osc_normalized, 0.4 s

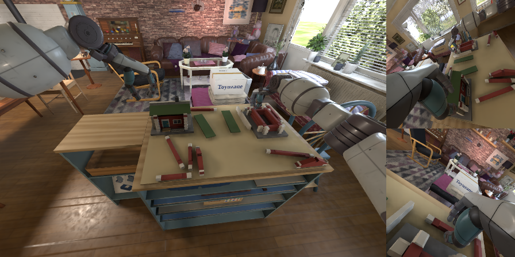R 980 -535 897, 0 0 -100, 100 0 0, 28, tips 21 34 153, 30 82 154, 6 82 154. L 760 149 1138, 0 0 -100, -50 87 0, 31, tips 21 -32 153, 30 -83 155, 6 -83 155. Base. Head -6 42. Camera 213 -9 1416, 74 -8 -67, -11 -99 0

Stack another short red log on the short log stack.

[-0.013, 0.004, -0.002, -0.002, -0.001, 0.012, 0.53, 0.000, 0.000, 0.000, 0.000, 0.000, 0.000, 0.000, 0.000, 0.000, 0.000, 0.000, 0.000, 0.000, 0.000, 0.000, 0.48, 0.000, 0.000, 0.000, 0.000, 0.000, 0.000, 0.000, 0.000, 0.000, 0.000, 0.000, 0.000, 0.000, 0.000]
